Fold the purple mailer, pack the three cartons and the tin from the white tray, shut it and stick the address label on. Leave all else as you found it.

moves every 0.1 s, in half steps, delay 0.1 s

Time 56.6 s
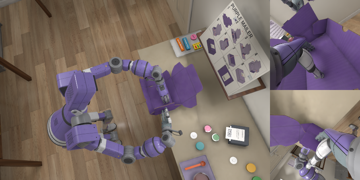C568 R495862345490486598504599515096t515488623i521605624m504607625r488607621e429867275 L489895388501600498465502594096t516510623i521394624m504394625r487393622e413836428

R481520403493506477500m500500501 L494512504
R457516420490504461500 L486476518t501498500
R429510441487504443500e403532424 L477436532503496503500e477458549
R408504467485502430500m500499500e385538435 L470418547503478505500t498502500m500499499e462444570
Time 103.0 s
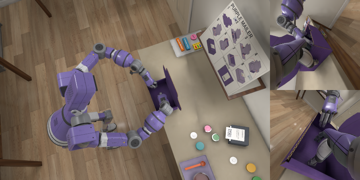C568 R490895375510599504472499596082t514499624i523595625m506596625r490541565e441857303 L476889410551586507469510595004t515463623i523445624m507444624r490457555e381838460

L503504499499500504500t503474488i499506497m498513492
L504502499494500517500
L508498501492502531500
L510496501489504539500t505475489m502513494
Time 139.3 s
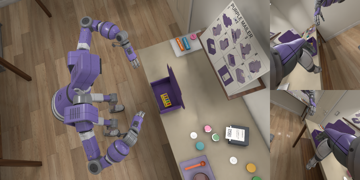C568 R452863338506598521528478593096t515488623i521606624m504606625r487607622e392850269 L442862447510598482455520587062t516492624i521414625m504415625r487414622e365820513

B538532506
B534529506
B530525505
B522519504
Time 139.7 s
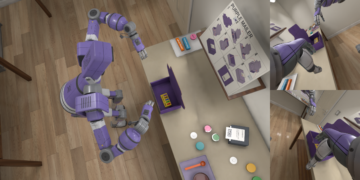C568 R468863355505598521526478594096t515488623i521606624m504606625r487607622e408850284 L456862464510598482453520586062t516492624i521414625m504415625r487414622e377820528

B514512502
hold
hold
B500500500
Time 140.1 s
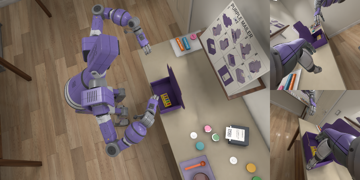C568 R473863361505598521526478594096t515488623i521606624m504606625r487607622e411850288 L460862469510598482453520586062t516492624i521414625m504415625r487414622e380820531

hold
Lt499498500i500502500m500501500
L529504510500488502500t499494500i500506500m500505500r500505500
L570506520501468504500
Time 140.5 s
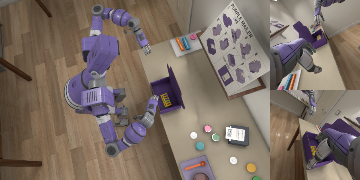C568 R473863361505598521526478594096t515488623i521606624m504606625r487607622e411850288 L461862469510598482452520585060t515491624i521416625m504415625r487414622e381821532

L599510531503454507500t500495500i500506500m500505500r500505500
L606512536503450508500t500496500i500505500m500505500r500505500
L604510533503452507500t500496500
L604510533505452507500t500497500m500501500r500503500
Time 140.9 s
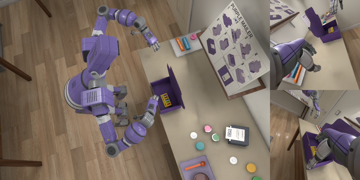C568 R473863361505598521526478594096t515488623i521606624m504606625r487607622e412850288 L481865476509599487426515565046t515484624i521423625m504422625r487422622e395824530

L608512534505450507500t500499500m500501500e580504479
L610512536505448505500t500498500i500501500m500501500e583500474
L606510536505450505500t501493500i500504500m500503500e584502468
L606510534503450505500t501500500i500500501m500501500e584502462
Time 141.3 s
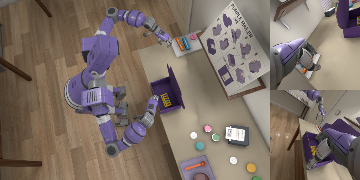C568 R473863361505598521526478594096t515488623i521606624m504606625r487607622e411849288 L504868483507600493407509535042t515482624i521425625m504424625r487423622e413826524

L606510534503450505500t500502500i500499500
L604510535505452507500i500498500m500499500
L608514536505450507500
L606516534505452507500
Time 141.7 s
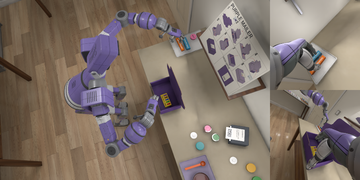C568 R472863361505598521526478594096t515488623i521606624m504606625r487607622e412850288 L527870490503600497400503499042t515482624i521425625m504425625r487423622e433826511

L579534526505464505500
L544558515504478501500
L519554509502490498500
L506526503
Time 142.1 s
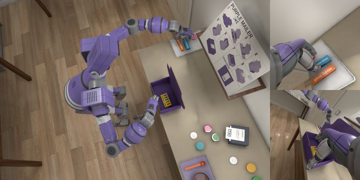C568 R473863361505598521526478594096t515488623i521606624m504606625r487607622e412850288 L542879494499600499403499476043t515482624i521424625m504424625r487423622e444829497

hold
L500500500
hold
hold
hold
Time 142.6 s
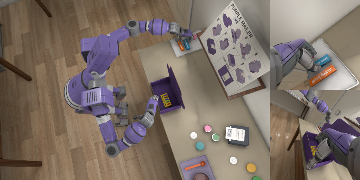C568 R473863361505598521526478594096t515488623i521606624m504606625r487607622e412850288 L542881494500600500403500476043t515482624i521424625m504424625r487423622e444830497

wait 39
L506518501502496500500
L510538503502494500500
L508542501
L504536501
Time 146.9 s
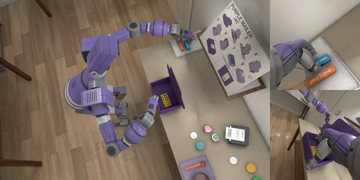C568 R473863361505598521526478594096t515488623i521606624m504606625r487607622e412850288 L544887495500600501404500473043t515482624i521424625m504424625r487423622e445832494

L500534502e503508492
L500532502
L500520500
hold
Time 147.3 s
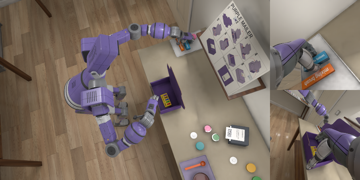C568 R473863361505598521526478594096t515488623i521606624m504606625r487607622e411850288 L543893495500600501404500473043t515482624i521424625m504424625r487423622e446834492

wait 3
Lt500496500i500504500m500504500r500504500
Lt500495500i500505500m500505500r500505500
Lt500495500i500505500m500505500r500505500
Lt500496500i500505500m500505500r500506500
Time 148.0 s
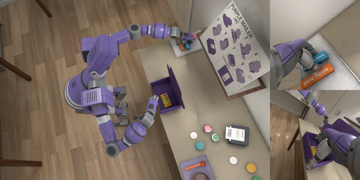C568 R473863361505598521526478594096t515488623i521606624m504606625r487607622e411850288 L543893495500600501404500473035t515479624i521428625m504428625r487428622e446834493

Lt500496500i500505500m500505500r500506500
Lt500496500i500505500m500505500r500506500
Lt500499500i500501500m499500500r500505500
Lt500494498i500502499m500500499r500501499
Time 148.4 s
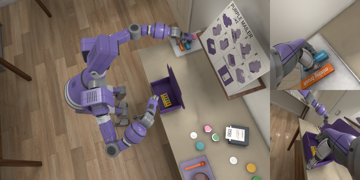C568 R473863361505598521526478594096t515488623i521606624m504606625r487607622e411850288 L543893495500600501404500473029t515477625i521433626m504433626r487434622e446834493

Lt500489498i500504499m500501499r500502499
Lt500487497i500506498m500503499
Lr501501500
Li500507498m500504499r501502500
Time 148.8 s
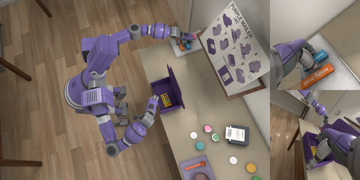C568 R473863361505598521526478594096t515488623i521606624m504606625r487607622e411850288 L543893495500600501404500473028t516475624i521432625m504433625r487434622e446834493

hold
hold
L500492500
L500468500
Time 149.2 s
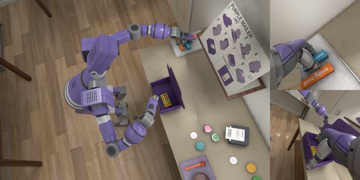C568 R473863361505598521526478594096t515488623i521606624m504606625r487607622e411850288 L543893495500600501404500473027t516475624i521433625m504433625r488434622e446834493

L498444500
L491434495498504500500
L477438493498510500500
L448454482499524496500
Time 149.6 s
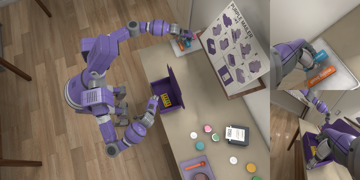C568 R473863361505598521526478594096t515488623i521606624m504606625r487607622e411850288 L541880494501600500403501477027t516475624i521433625m504433625r488434622e443829499

L421468474499536494500e420492587
L405478470497542495500e413492582
L406482468495544495500e417494567
L406484468497544495500
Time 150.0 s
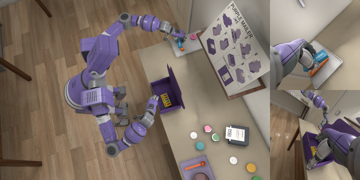C568 R472863361505598521526478594096t515488623i521606624m504606625r487607622e412850288 L522874488505600498400506506027t516475624i521433625m504433625r488434622e425827516

L406484468497544495500
L406482468495544495500
L403482470495544495500r500503499
L406482468497544493500
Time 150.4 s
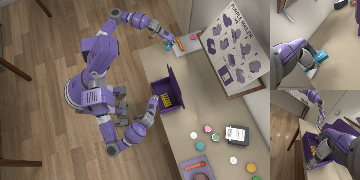C568 R473863361505598521526478594096t515488623i521606624m504606625r487607622e412850288 L502870482509599494408510537027t516475624i521433625m504433625r488434622e408827526

L404484468497546495500
L406482468495546495500
L407484470495544495500
L408484468497544493500
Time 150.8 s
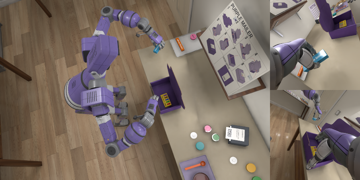C568 R473863361505598521526478594096t515488623i521606624m504606625r487607622e412850288 L481866475511599488425516565027t516475624i521433625m504433625r487434622e393825530

L408482468497544495500
L408482468497544495500
L419484474497538495500
L454492485496522497500
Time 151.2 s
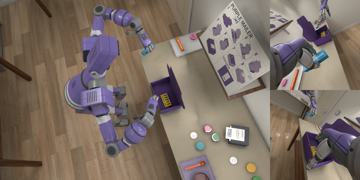C568 R472863361505598521526478594096t515488623i521606624m504606625r487607622e412850288 L462863469511598484449520584027t516475624i521433625m504433625r487434622e381821532

hold
hold
L502500500
hold
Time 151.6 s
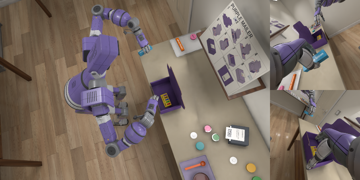C568 R473863361505598521526478594096t515488623i521606624m504606625r487607622e412850288 L460862469510598482452520585027t516475624i521433625m504433625r487434622e380821532

B499501499
L500500500t498489497i500506499 B496505491
B491511476
B485519460
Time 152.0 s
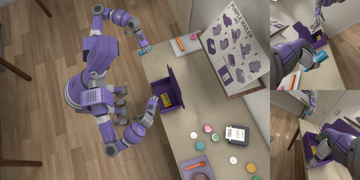C568 R469863359506598521529478593096t515488623i521606624m504606625r487607622e406850289 L460863467510598482455520587027t515476624i521433625m504433625r487434622e382821533

B480526447
B477530440
B475533434
B475534432
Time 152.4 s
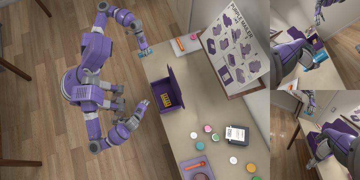C568 R449863353510598520545478587096t515488623i521606624m504606625r487607622e374850295 L459862461506598481471520594027t515476624i521433625m504433625r487434622e394821540

B476532435
B479528443
B482523452
B488516467
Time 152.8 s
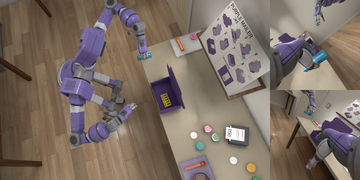C568 R428862351513598518559478577096t515488623i521606624m504606625r487607622e344850307 L457862456503598480488521597027t515476624i521433625m504433625r487434622e407821544

B494508482
hold
hold
Lt500488498
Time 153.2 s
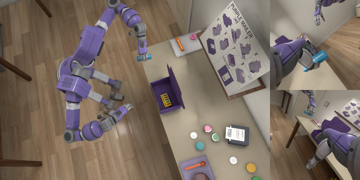C568 R425863350513598517562478575096t515488623i521606624m504606625r487607622e339850309 L457862454502598480491520597027t515476624i521433625m504433625r487434622e410821544

hold
hold
hold
hold
hold
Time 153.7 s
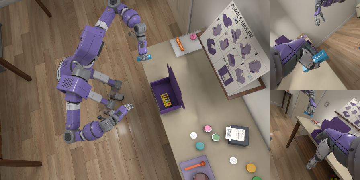C568 R424863350513598517562478575096t515488623i521606624m504606625r487607622e339850309 L457862454502598480491521597027t515476624i521433625m504433625r487434622e410821544

L514502463503476503500
L528504423504452505500
L533504405504444505500
L531502406504442505500
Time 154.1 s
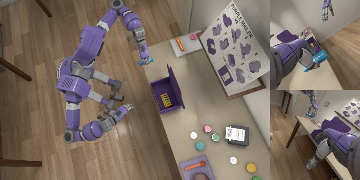C568 R424863351513598517562478575096t515488623i521606624m504606625r487607622e339850309 L462864441504599484464517592027t515476624i521433625m504433625r487434622e420825539

L533502405504440505500
L538502400504436505500
L541502397504436505500e604524377
L541502395504434505500e596516356
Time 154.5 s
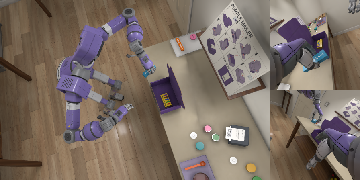C568 R424863351513598517562478575096t515488623i521606624m504606625r487607622e339850309 L469864421505599489427511567027t515476624i521433625m504433625r487434622e441831517

L541502397504434505500e580510344
L539504397504434505500e562504337
L540504399505434505500
L540504399505434505500
